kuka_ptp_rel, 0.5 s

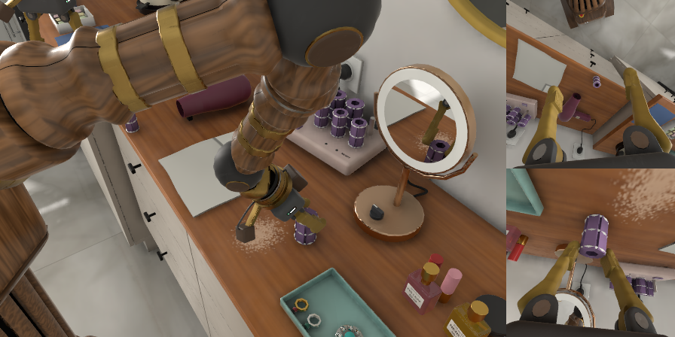R joints 146 63 -24 129 17 53 -35, 309 -527 64, 37 -46 -81, 78 63 0, 37. L joints 113 4 76 88 113 80 -101, 427 -51 267, 0 0 -100, 0 100 0, 100. Torso joints 432. Camera -177 -562 622, 71 19 -68, 23 -97 -4

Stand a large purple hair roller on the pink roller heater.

R: PTP_REL {A1 11.80, A2 -11.64, A3 -5.08, A4 4.80, A5 11.04, A6 -5.77, A7 -1.65}
R: GRIP(0.0)
L: PTP_REL {A1 0.08, A2 0.05, A3 0.07, A4 0.00, A5 0.08, A6 0.09, A7 -0.03}
SET_torso({t1 -1.0})
